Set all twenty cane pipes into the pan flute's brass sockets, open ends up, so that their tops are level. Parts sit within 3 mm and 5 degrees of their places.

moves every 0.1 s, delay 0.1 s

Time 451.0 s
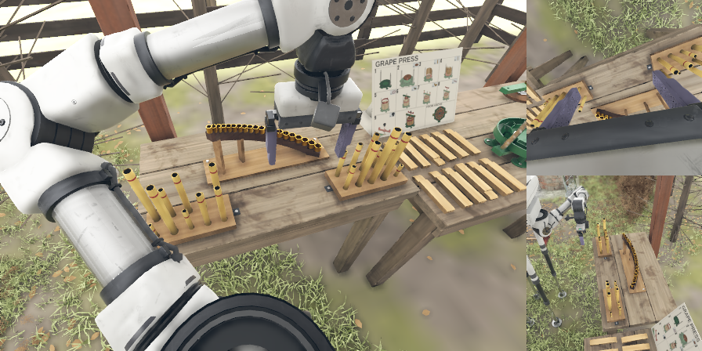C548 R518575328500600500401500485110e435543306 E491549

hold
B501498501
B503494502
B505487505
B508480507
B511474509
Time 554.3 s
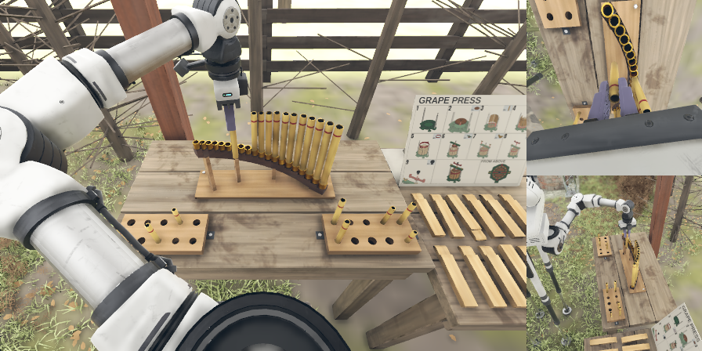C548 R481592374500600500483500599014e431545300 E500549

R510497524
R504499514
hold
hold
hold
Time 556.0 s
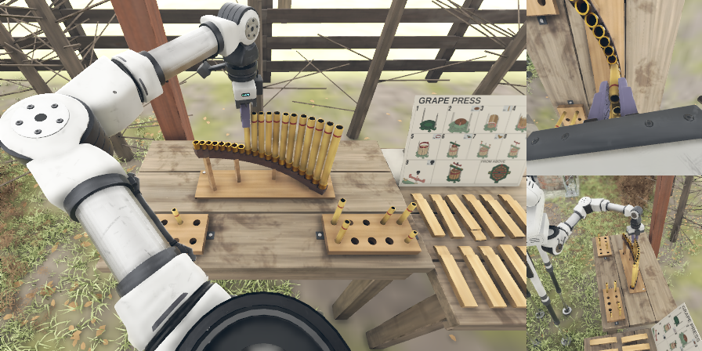C548 R488599384500600500483500599014e438549309 E500549

R500502500499500500519
hold
hold
hold
hold
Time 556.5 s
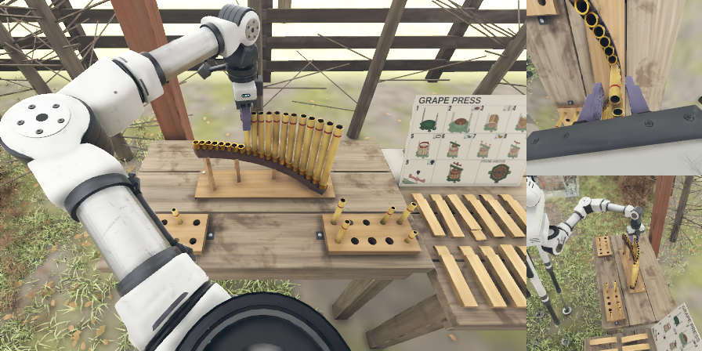C548 R488600384500600499483500599033e438549309 E500549

hold
R502494501
R504484502500501500500
R508475502501503500500
R511474501501505500500
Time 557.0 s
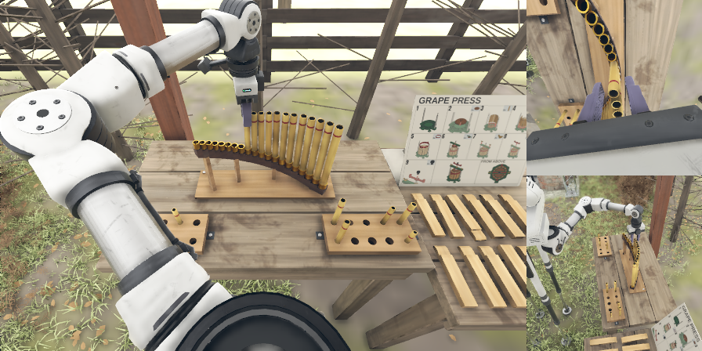C548 R489596385500600500484500599033e439548310 E500549

R514478497500507500500
R517484492500507500500
R519491487500507500500
R521496483500508500500
R523500480499508500500
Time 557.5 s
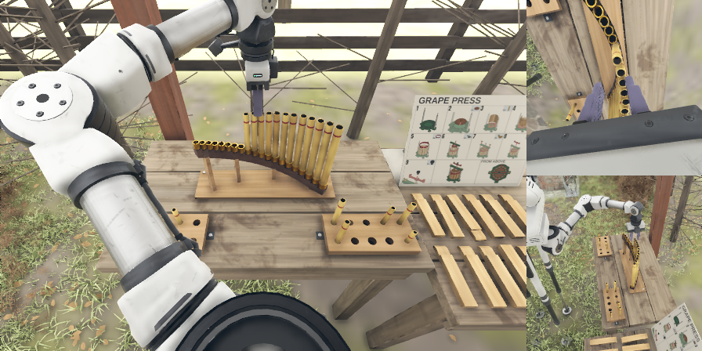C548 R497587381500600500495500600033e442543310 E500549

R525504478499507500500e500503501
R525507478500507500500
R525511478500507500500
R525513477500507500500
R526514477500508499500
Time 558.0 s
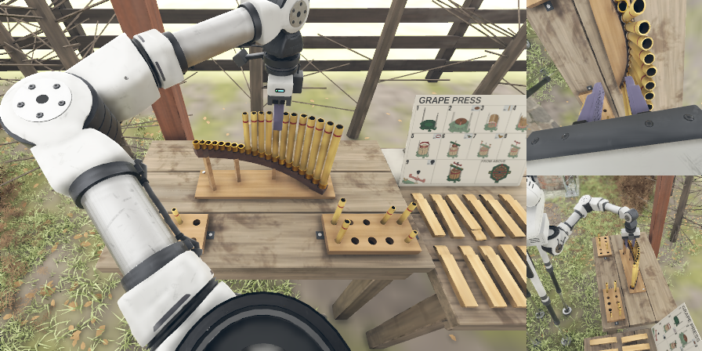C548 R510590370499600500509500600033e442543311 E500549

R526515477500508499500
R526516477499507500500
R525517477499507500500
R526518478500507500500
R525518478500507500500
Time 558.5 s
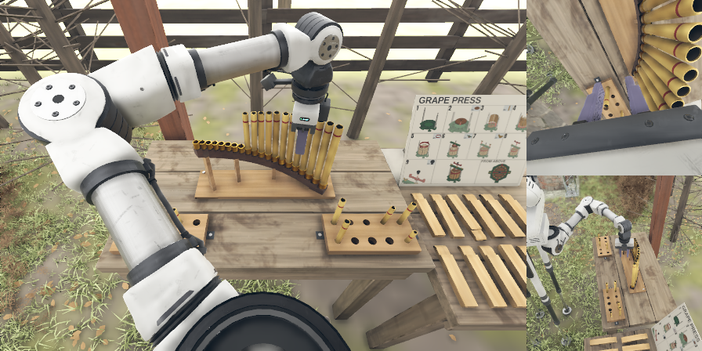C548 R521597359500600500520500598033e444545313 E500549

R526518478500507500500
R526518479500508499500
R525519481500508500500e511510513
R524520482500507500500
R524521484499507500500
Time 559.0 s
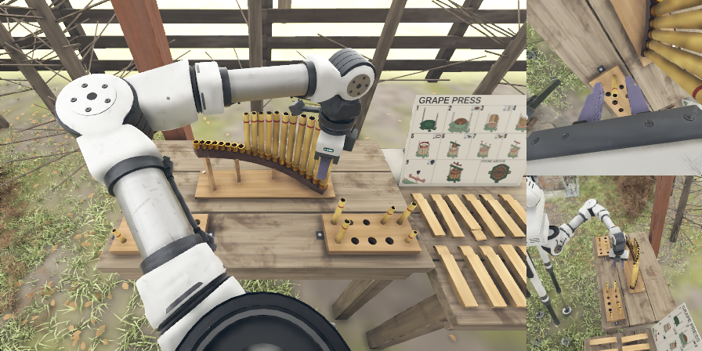C548 R536608348500600500535500594033e449547318 E500549

R523520486499507500500
R522520488500508500500
R519518490500506500500
R516516493500504499500
R511511496
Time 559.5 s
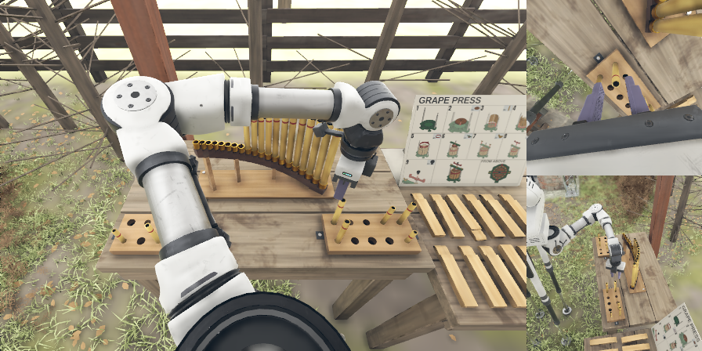C548 R547618341500600500545501589033e457551325 E500549

hold
R501501499
hold
hold
R500513500
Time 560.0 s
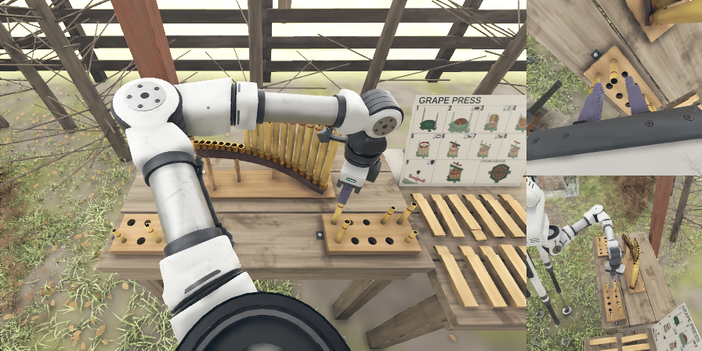C548 R549620340500600500546500589033e459553327 E500549

R500525499
R500530499
R500524500
R500514500
hold
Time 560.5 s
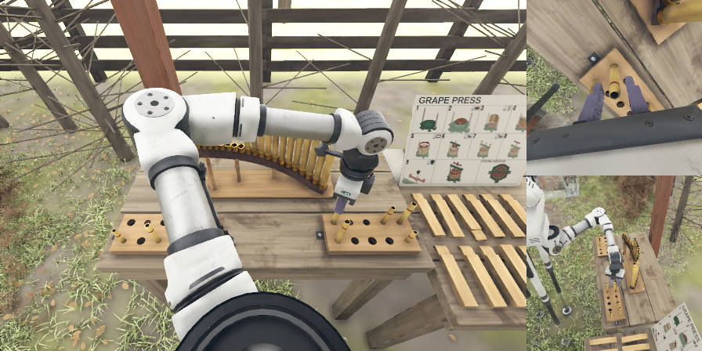C548 R549631340500600500546500589033e460557328 E500549

R500501500
R500500500500500500467
hold
hold
hold
hold
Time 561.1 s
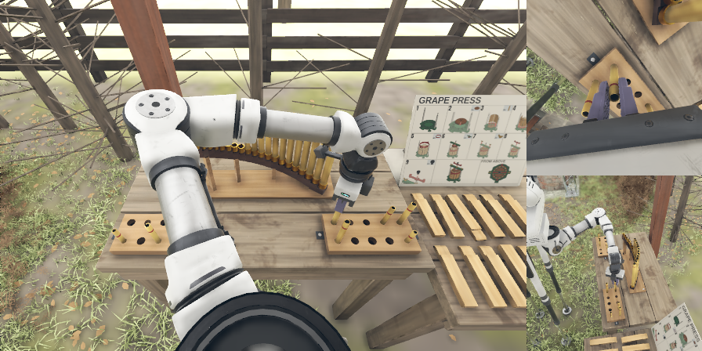C548 R549631340500600500546500589015e460558328 E500549

hold
R500498500
R500489500500499500500
R499479500500497500500
R491472503500493500500
R481471506500490500500e483488487
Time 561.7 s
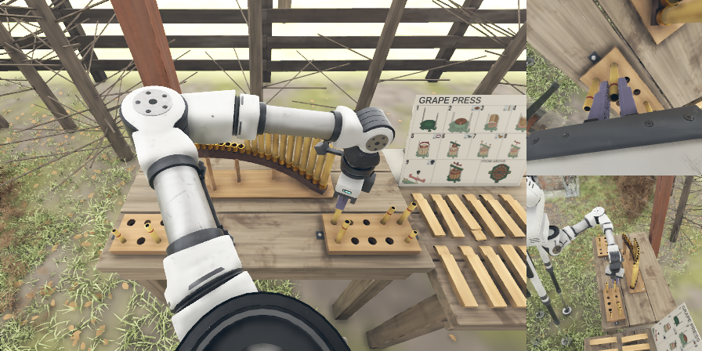C548 R549627340500600500545500589014e460556328 E500549

R471471510500489500500e475489482
R464472513500489500500e472489478
R458472517500488500500e471488475
R455473520500488501500e471490474
R454474523500488501500
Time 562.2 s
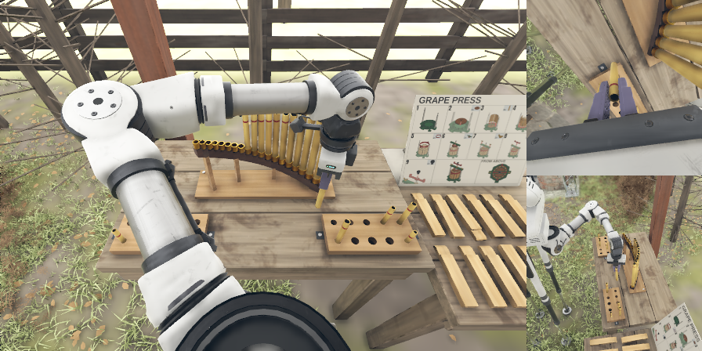C548 R534612346501600500527500596014e447549318 E500549

R454475525500488500500
R454475527500488500500
R454476528500488500500
R455477529500488501500
R456479529500488501500
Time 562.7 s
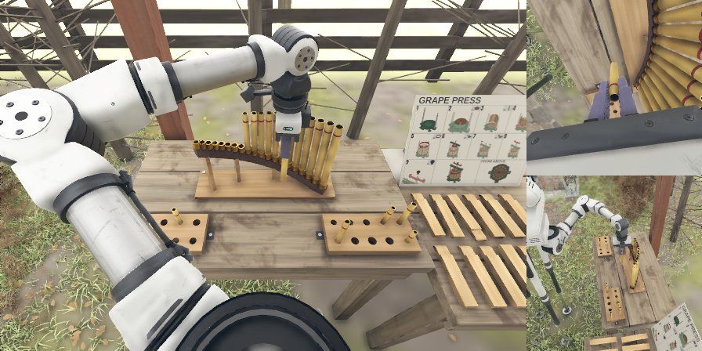C548 R510599359501600500506500600014e436545306 E500549

R457481530500489500500
R459483530500488500500
R464487530500488500500e501500501
R469492530501489501500e503502505
R478497527501492501500
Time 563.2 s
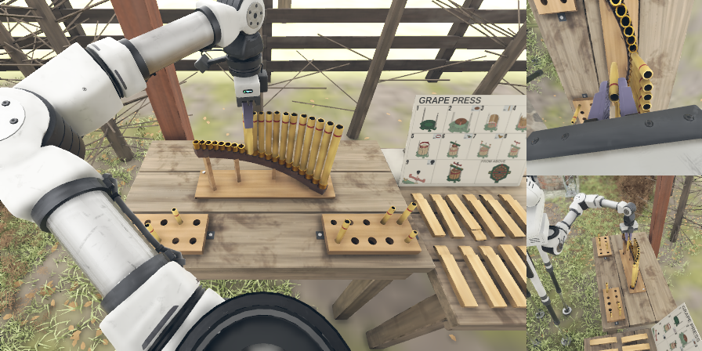C548 R490591372501600499486501599014e434543302 E500549

R486500523
R493501513500498500500
R498501505
hold
hold
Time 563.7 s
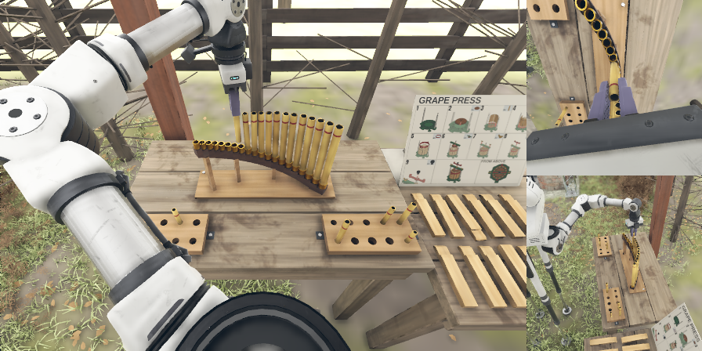C548 R482590383500600500476500597014e436544306 E500549

R500500500
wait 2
R503503501
R505508502
R505514502
R502518501
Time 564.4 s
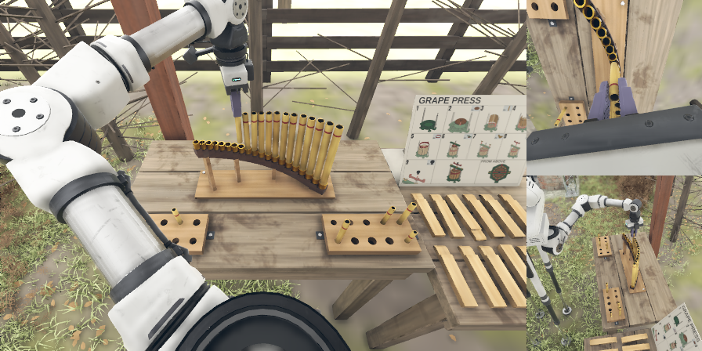C548 R483591383500600500476500597014e437545306 E500549

R501520500
R500519500
R500512500
hold
R500502500
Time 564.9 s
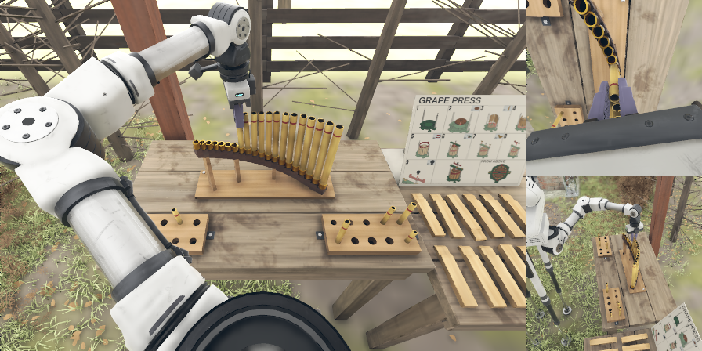C548 R483599384500600500476500597014e436548307 E500549

hold
R500502500500500500519
hold
hold
hold
hold
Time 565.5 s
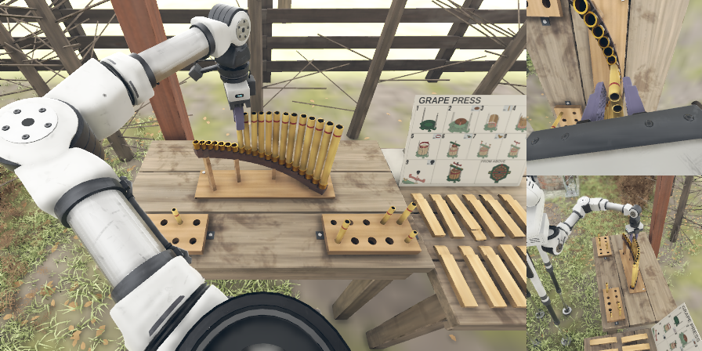C548 R483600383500600500476500597033e435549307 E500549

hold
R501498500
R506487502500501500500
R512475503500503500500
R518470502500507500500
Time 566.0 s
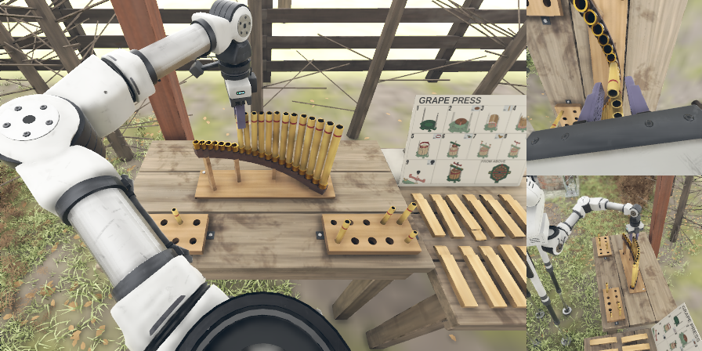C548 R485596384500600500477500597033e436548307 E500549

R521475499500510500500
R524482492500511500500
R526490484500511500500
R528498477500512500500
R530505473500512500500
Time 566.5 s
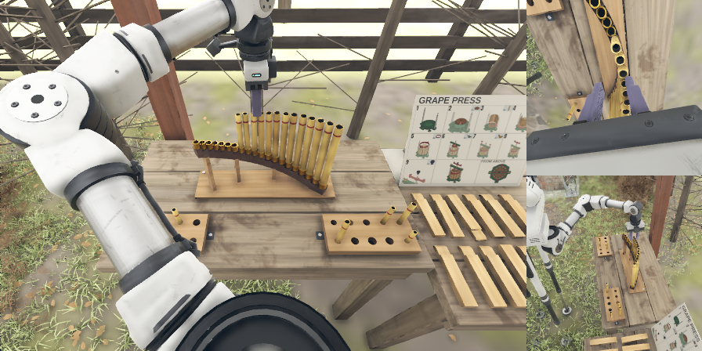C548 R497587380500600500495500600033e441542310 E500549

R531511470500512500500
R532515469500511500500e498507502
R532519467499511500500
R532521467499511500500
R532523466500512500500
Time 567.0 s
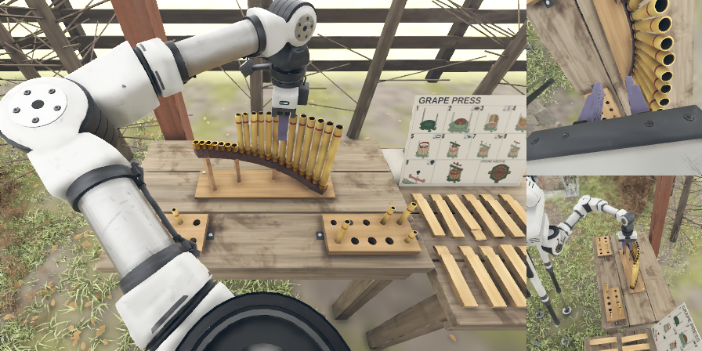C548 R513594364500600500515500599033e441544310 E500549

R533524466500512500500
R533525465499512500500
R532526466499511500500
R532526466500511499500
R531525467500511499500
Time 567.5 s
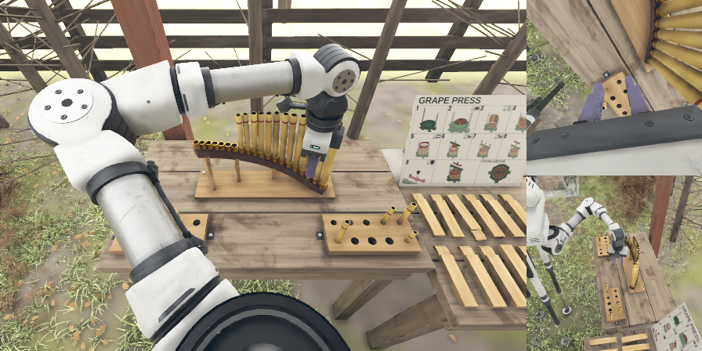C548 R529606347499600500535500594033e444547314 E500549

R530524468500512500500e517511517
R529523470500512500500
R527522472499512500500
R523519476499511499500
R518515481500508499500
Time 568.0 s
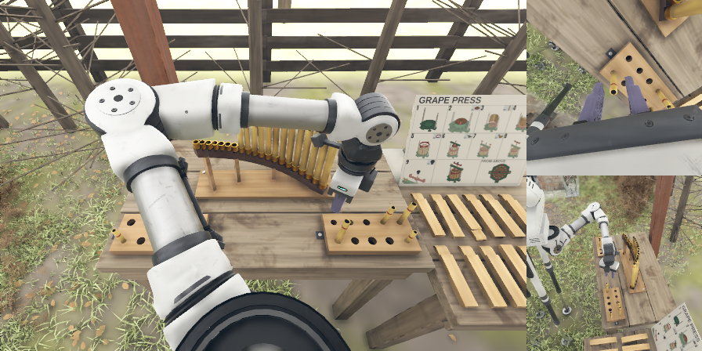C548 R544618331500600500554500584033e453551323 E500549

R513511486500504500500
R508506492
R503502497500500500500
hold
hold
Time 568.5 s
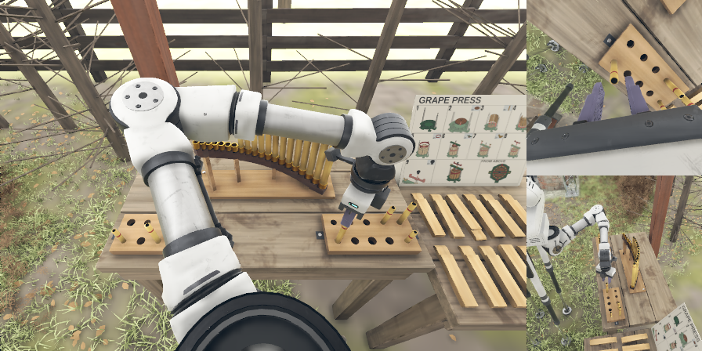C548 R549622326500600500559500581033e459553326 E500549

R500512501
R500525501
R500529500
R500524500
R500514500
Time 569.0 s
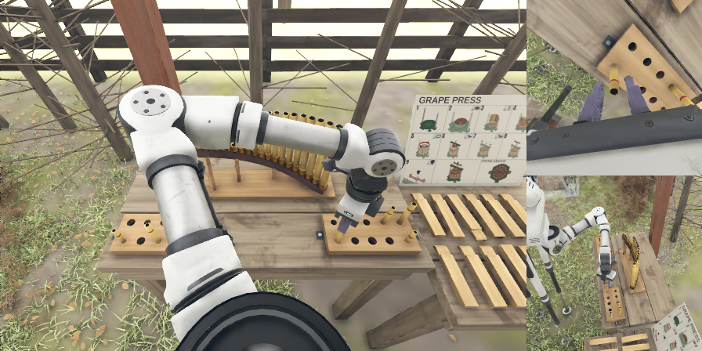C548 R549631326500600500559500581033e459556328 E500549

R500506500
hold
R500500500500500500467
hold
hold
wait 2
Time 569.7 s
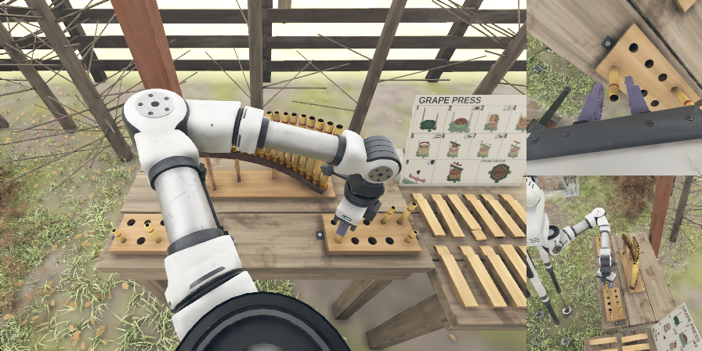C548 R549633326500600500559500581033e460558328 E500549

hold
R500498500
R500486500500499500500
R498473501500496500500
R488466508500491500500e484485488
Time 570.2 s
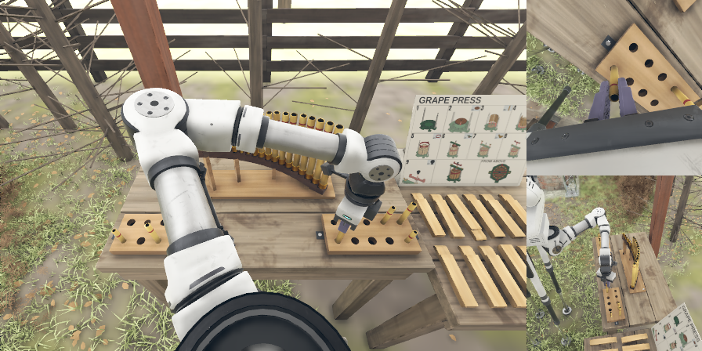C548 R549631326500600500558500581013e460557328 E500549

R476466517500487500500e475487482
R465468524500485500500e467489476
R460470528500485500500
R457473530500485500500
R456475531500485501500
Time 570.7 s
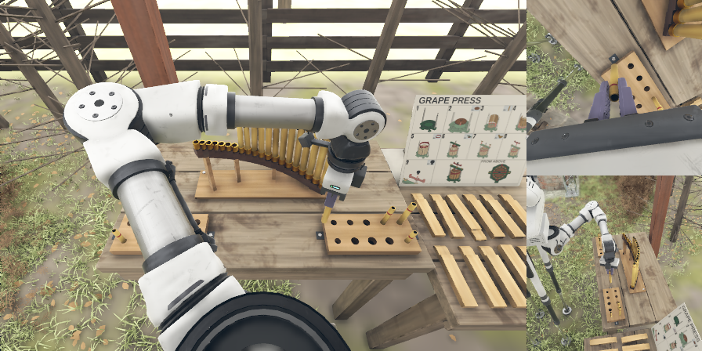C548 R536615335501600500539500592013e447550318 E500549

R455477531500485501500
R455477531500485500500
R455478531500485500500
R455478532500485500500e487497483
R456479532500484501500
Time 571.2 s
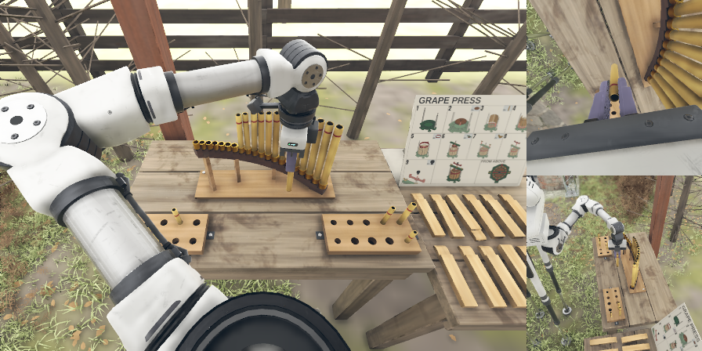C548 R513603351501600500514500599013e435546305 E500549

R456480533500484500500
R456481534501485500500
R455482534501485500500
R457485535500485501500
R461488535500485501500
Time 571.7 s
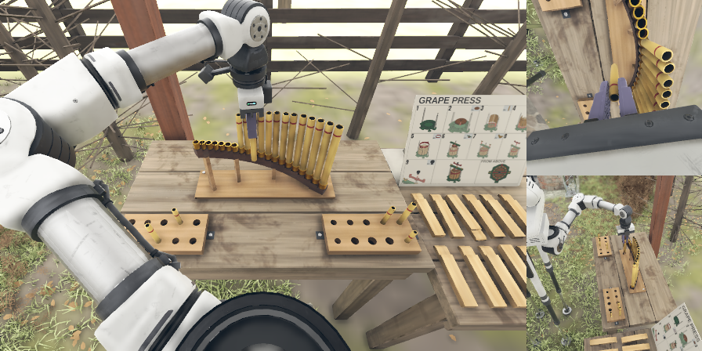C548 R493593366501600500489500599013e432544299 E500549

R472494531500490501500
R483499524501494500500
R493501514
R498501505
hold
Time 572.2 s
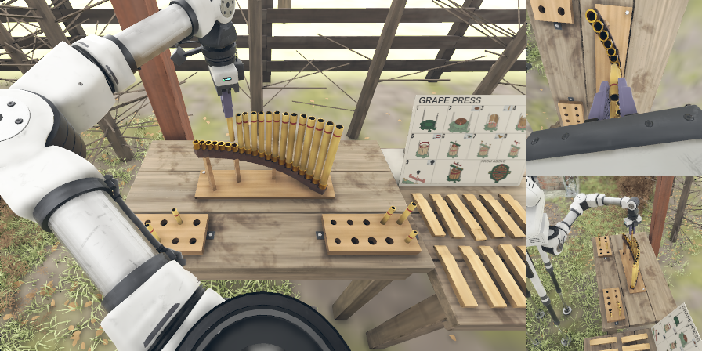C548 R477589381501600500470500595013e434544303 E500549

hold
hold
R503503501
R504507501
R504513501
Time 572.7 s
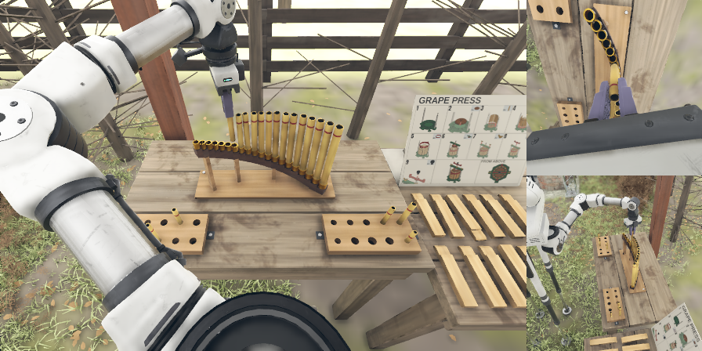C548 R478590382500600500470500596013e434544303 E500549

R501518501
R500520500
R500519500e496512502
R500512500
R500505500
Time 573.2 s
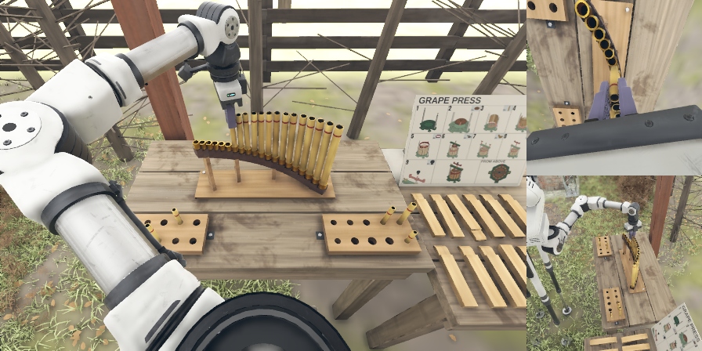C548 R479599382500600500470500596013e433548304 E500549

hold
hold
R500502500500500500519
hold
hold
hold
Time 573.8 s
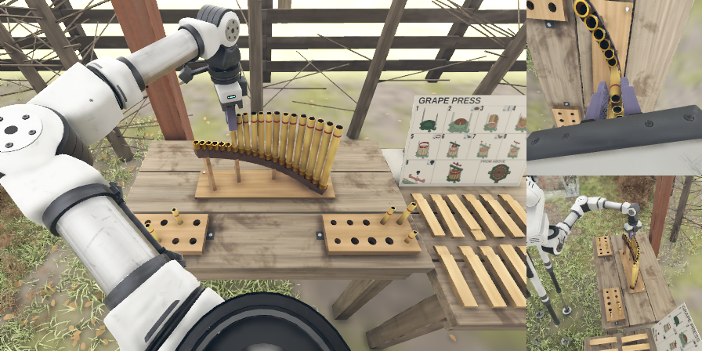C548 R479600382500600500471500596027e433549304 E500549

hold
hold
R501494501
R504484502500501500500
R508476502500503500500
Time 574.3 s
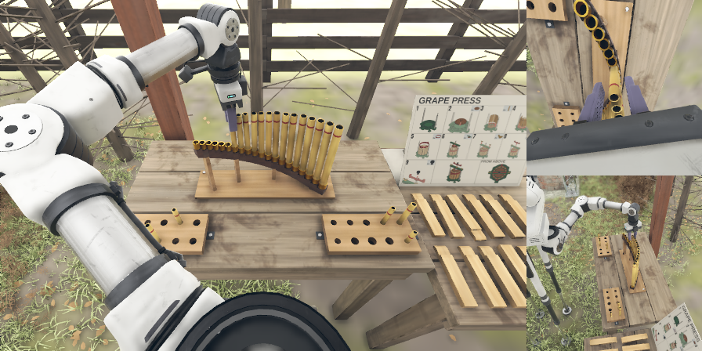C548 R479599382500600500470500596032e433549304 E500549

R511474502500505500500
R515478500500506500500
R519484496500506500500
R522491492500506501500
R524496489500507501500
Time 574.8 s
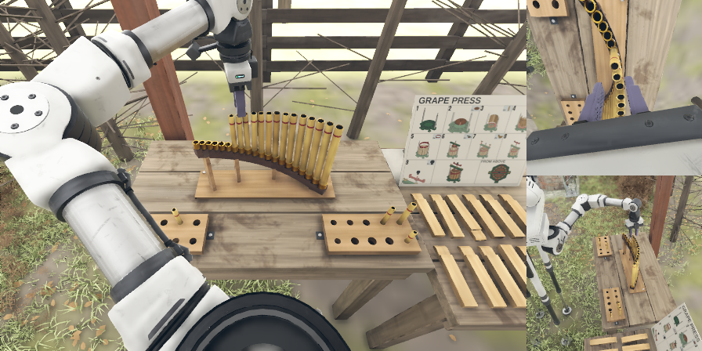C548 R486588382500600500479500598032e437543306 E500549

R526499487500507500500
R527502485499506499500
R528504485499506500500
R529506485500506500500
R530508484500507500500
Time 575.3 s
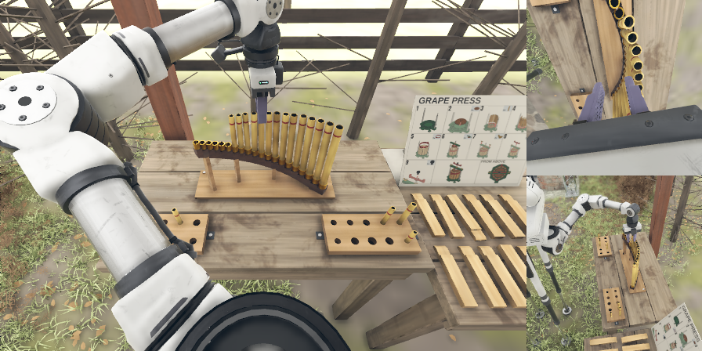C548 R500588375500600500491500600032e440542308 E500549

R530509484500507500500
R530510484500506500500e507505509
R530511484500506499500
R530512485500507499500
R530512485500507500500
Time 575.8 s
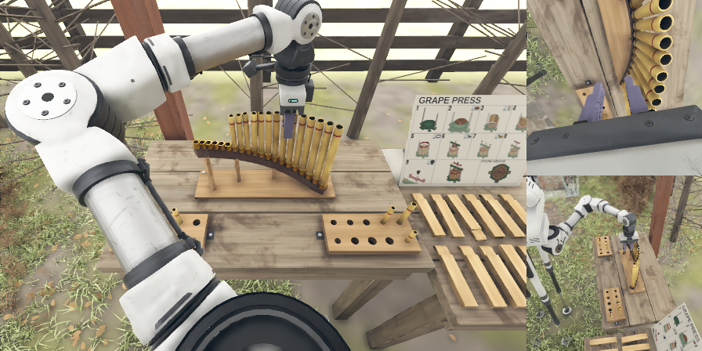C548 R514592367500600500501500600032e443543311 E500549

R531512485500506500500
R531512485500506500500
R530512486500506500500
R530512486500507500500
R531512486500507500500
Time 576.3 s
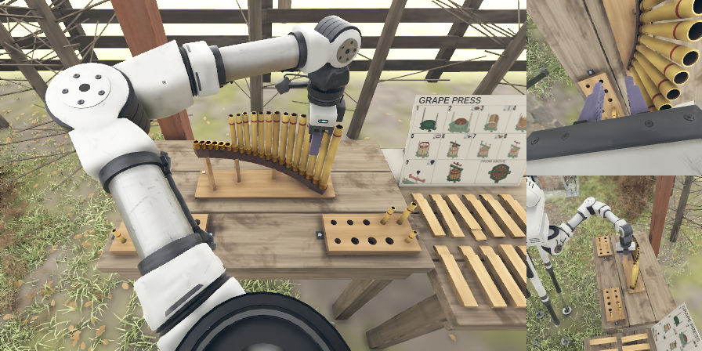C548 R531599359500600500514500599032e449543317 E500549

R531512487499506500500
R531512488499506499500e520507515
R531513489500506499500e520509515
R532513490500507500500
R532512490500507500500
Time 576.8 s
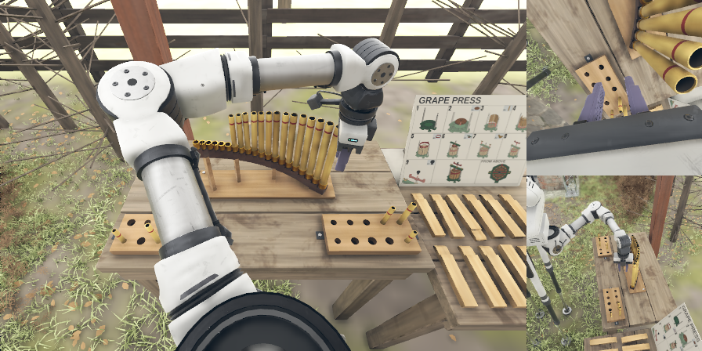C548 R547606353500600500525500597032e459546324 E500549

R532512491500506500500
R531512491500506499500
R532512492500506499500
R532512492500507500500
R532512492500507500500
